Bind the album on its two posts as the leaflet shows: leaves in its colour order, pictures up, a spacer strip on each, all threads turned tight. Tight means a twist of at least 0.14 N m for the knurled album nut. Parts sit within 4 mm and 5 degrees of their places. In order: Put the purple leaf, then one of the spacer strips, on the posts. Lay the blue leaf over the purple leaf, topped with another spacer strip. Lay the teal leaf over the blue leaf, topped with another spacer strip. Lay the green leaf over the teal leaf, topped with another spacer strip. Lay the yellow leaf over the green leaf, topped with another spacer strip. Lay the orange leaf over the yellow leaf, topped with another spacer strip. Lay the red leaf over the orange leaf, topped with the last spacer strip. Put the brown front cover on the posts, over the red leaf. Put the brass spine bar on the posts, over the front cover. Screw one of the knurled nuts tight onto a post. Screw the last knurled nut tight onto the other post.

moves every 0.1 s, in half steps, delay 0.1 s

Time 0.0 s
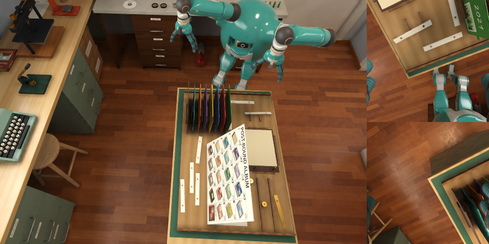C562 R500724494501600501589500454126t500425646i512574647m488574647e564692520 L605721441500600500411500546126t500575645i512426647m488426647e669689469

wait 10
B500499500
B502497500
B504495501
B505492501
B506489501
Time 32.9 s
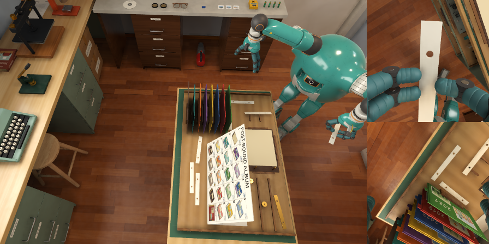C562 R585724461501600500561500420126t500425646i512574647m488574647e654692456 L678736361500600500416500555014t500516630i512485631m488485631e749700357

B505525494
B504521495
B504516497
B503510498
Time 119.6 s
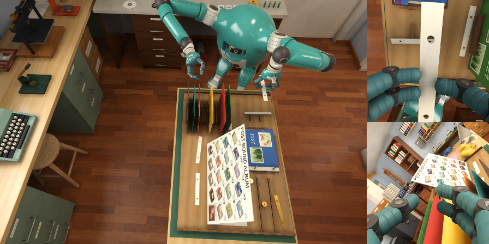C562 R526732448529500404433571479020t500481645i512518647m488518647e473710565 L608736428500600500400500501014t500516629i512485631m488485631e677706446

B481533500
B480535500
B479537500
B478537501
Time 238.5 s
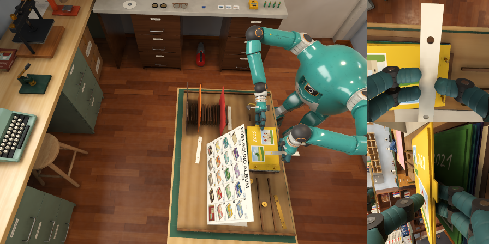C562 R613784395499541409500591541015t500484645i512516646m488516647e599711503 L623763348507600500496500400014t500516630i512485631m488485631e693714340

R500508506537500499500t500497500i500503500m500503500
R500504511534500499500i500500501m500502500
R501500517528502499500i500499500
R501496523520502499500
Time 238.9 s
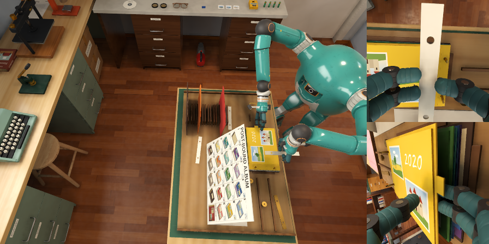C562 R613786398499562421501579562021t500481645i512519647m488519647e607696496 L623763348507600500496500400014t500516630i512485631m488485631e693714340

R501490528513500498500m500499500
R501486531
R503480535496500502500i500499500
R502474542485500502500
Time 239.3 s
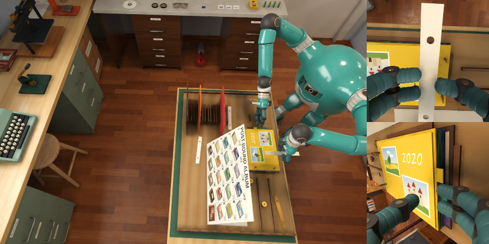C562 R613783404499565424501576565021t500481645i512518646m488518647e610691501 L623763348507600500496500400014t500516630i512485631m488485631e693714340

R502472548477500501500
R502472548473500500500
R503476535477500501500e475546586
R501488517e486530544
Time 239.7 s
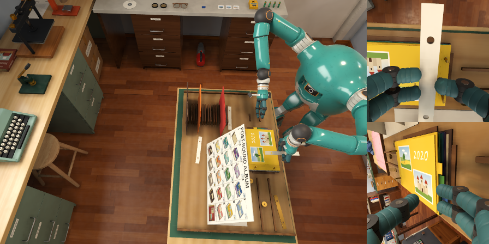C562 R613776413498551414501586551020t500481645i512518647m488518647e605698520 L623762349507600500496500400014t500516630i512485631m488485631e693714340

R500498503e495510512
Re499502501
hold
L497502500
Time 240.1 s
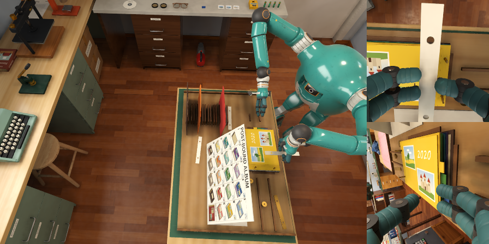C562 R613776414499550414501586550020t500481645i512518647m488518647e604699521 L623763348507600500496500400014t500516630i512485631m488485631e693714340

L494508497
L488520495
L483530492500500503500
L478538491
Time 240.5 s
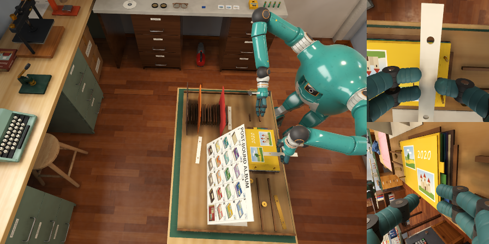C562 R613776414499550414501586550020t500481645i512518647m488518647e604699521 L621766347506600500496500400014t500516630i512485631m488485631e691716340

L473546488500498506500
L470552488500498506500
L471552487500500506500
L473546488499500504500
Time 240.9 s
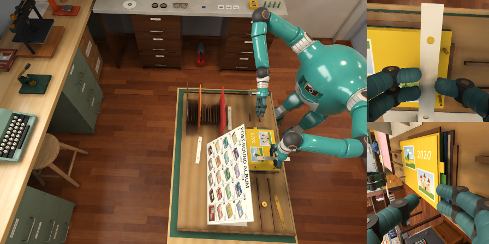C562 R613776414499550414501586550020t500481645i512518647m488518647e604699521 L615777345503600500496500400014t500516630i512485631m488485631e687721341

L477538490499498504500
L481530494
L488522495500500503500
L491514497
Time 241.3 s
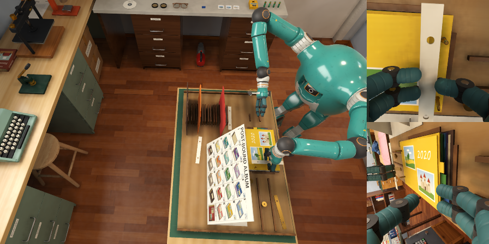C562 R613776414499550414501586550020t500481645i512518647m488518647e604699521 L611784343501600500497500400014t500516630i512485631m488485631e685724341

hold
hold
hold
L501502490
L501504482
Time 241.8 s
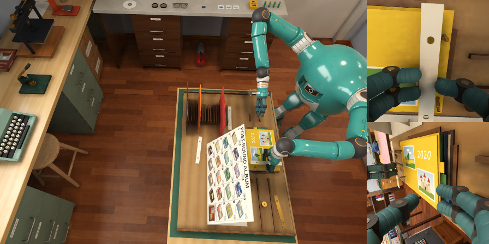C562 R613776414499550414501586550020t500481645i512518647m488518647e604699521 L610785342500600500497500400014t500516630i512485631m488485631e684725341

L499504480
L498506482
L500508489
L500510494
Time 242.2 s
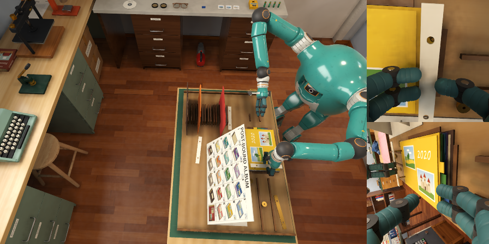C562 R613776414499550414501586550020t500481645i512518647m488518647e604699521 L610786339500600500497500400014t500516630i512485631m488485631e684726341

L500510497
L500510500
hold
L500502500i500503498m500502499
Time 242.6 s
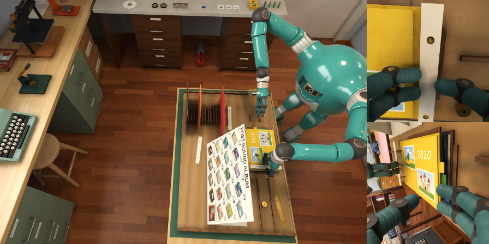C562 R613776414499550414501586550020t500481645i512518647m488518647e604699521 L610788339500600500497500400014t500516630i512485631m488485631e684727341

hold
hold
L500506500
L500510500
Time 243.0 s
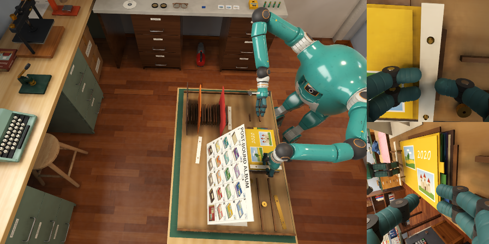C562 R613776414499550414501586550020t500481645i512518647m488518647e604699521 L610788339500600500497500400014t500516630i512485631m488485631e684727341

L500514500
L500518500
L500520500
L500516500501500501500i500502499
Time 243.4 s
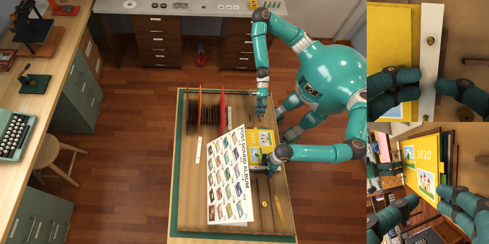C562 R613776414499550414501586550020t500481645i512518647m488518647e604699521 L610792339501600500497500400014t500516630i512485631m488485631e684729341

L500508500t500499500i500501500m500501500
L500502500t500501500i500499500m500499500
Lt500503500i500498500m500498500
Li500497500m500497500
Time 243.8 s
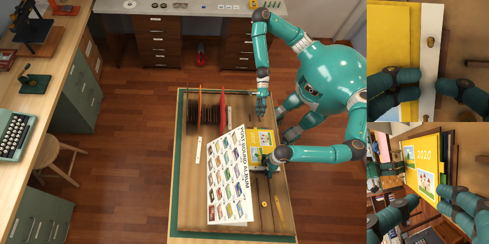C562 R613776414499550414501586550020t500481645i512518647m488518647e604699521 L610793339500600500497500400015t500517630i512485631m488485631e684729341

hold
hold
Li500498500m500498500
hold
Li500498501m500498501
Li500498501m500498501
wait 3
R482498522495496517500t500505500i500495500m500495500 L499482507t500495500i500504500m500504500
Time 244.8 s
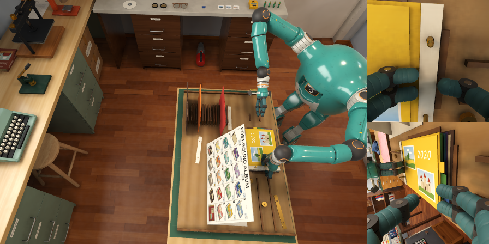C562 R613776414499550414501586550020t500481645i512518647m488518647e604699521 L610793339500600500497500400020t500519630i512482630m488482631e684729341

R463498545491490536500e497530568 L496464519497500500500i500505500m500505500
R447496566488486551500t500505500i500495500m500494500e499550600 L490464546494500500500t500495500
R439496574487484559500t500503499i500497499m500497499e508562614 L486482568490500499500t500496500i500505500m500505500
R439496572487486559500t500510496i500492497m500492497e517568614 L483494583489500500500i500505500m500505500
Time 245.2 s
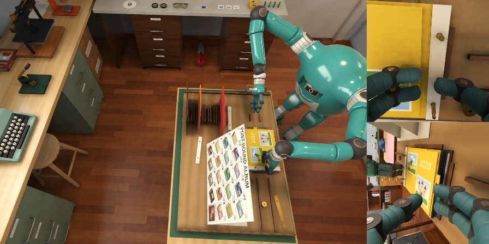C562 R605775424492542410472586543011t500486645i512513647m488513647e604708540 L609787345500600498497498400011t500514630i512486630m488486631e682725343

R443496567486486556500t500503499i500497499m500497499e525568605 L482498590489500500500t500497500i500505500m500505500
R447496560488488551500t500507497i500495498m500494498 L483498588490500499500t500497500i500505500m500505500e463486531
R454498553490490543500t500496503i500503502m500503502 L484500578492500500500t500496500i500505500m500505500e462486533
R459496547491490539500t500496502 L486500568492500500500t500496500i500505500m500505500
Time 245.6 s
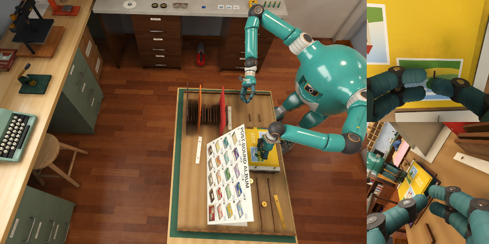C562 R592774437486529405437571531000t500492643i512508645m488508645e610720559 L605787364500599489497489401002t500511630i512492631m488492631e675723349

R461496545491490539500e523526540 L488502566493500499500t500496500
R454496553490488546500 L484500578492500500500t500500499i500501499m500501499
R446496561488486551500m500501500 L482500593489502500500t500498498i500502499m500503499
R436494566488486554500 L480500604487502499500t500497498i500503499
